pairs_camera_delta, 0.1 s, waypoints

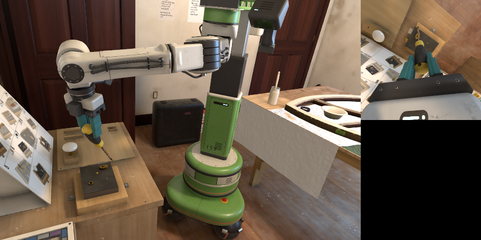R -265 32 733, -2 83 56, 92 23 -31, 32. Base. Camera 592, 8 -90 -43

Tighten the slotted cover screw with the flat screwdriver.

position x=+15 y=+28 z=-2 rotation rx=+10.7 ry=-5.6 rz=-6.0 grip=-32 | base forward=+0 left=+0 turn_left=+0.0
